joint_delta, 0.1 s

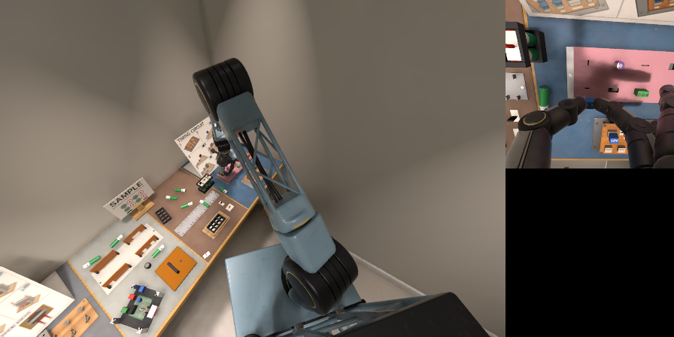R joints -22 48 -12 101 14 31 51, 720 151 71, 2 -2 -100, 66 -75 3, 9, tips 0 -17 175, 30 110 169, 0 15 177, -30 111 168. Torso joints 599. Base. Camera 14 184 924, 62 -17 -77, -26 -97 0

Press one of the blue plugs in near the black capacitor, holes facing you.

R525480502527496494476491t500513495i500495503m500480490r500492505
